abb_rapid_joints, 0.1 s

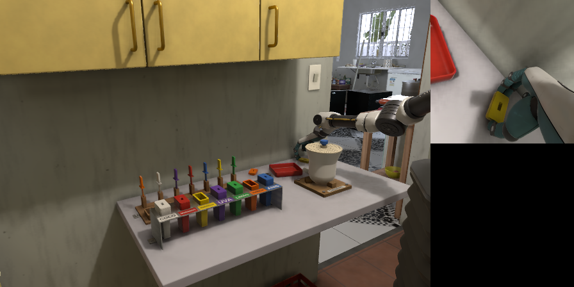R joints 31 48 41 51 -47 -17, 457 -693 17, 2 0 -100, 93 -38 2, 51, tips 15 14 124, 23 79 125, 6 80 125, -10 40 66, -21 39 59. Torso joints 386. Base. Camera 334 747 517, 35 -89 -28, -93 -36 -3
MoveAbsJ [30.9,48.3,40.8,51.5,-46.5,-17.4], vmax, fine, tool0;
g_MoveTo 50.9;
Set_thumb [14.9,13.6,123.9];
Set_index [23.3,79.0,125.1];
Set_middle [6.3,80.0,124.9];
Set_ring [-9.8,39.9,66.1];
Set_little [-21.4,38.9,59.5];
Set_torso [385.6];
Set_base [0.0,0.0,0.0];

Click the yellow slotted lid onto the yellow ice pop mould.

MoveAbsJ [30.8,48.2,40.7,51.4,-46.5,-17.4], vmax, fine, tool0;
g_MoveTo 36.0;
Set_thumb [14.9,16.0,123.9];
Set_index [23.7,77.2,125.0];
Set_middle [6.3,76.8,124.9];
Set_ring [-9.8,39.9,66.2];
Set_little [-21.3,38.8,59.5];
Set_base [0.0,0.2,0.0];
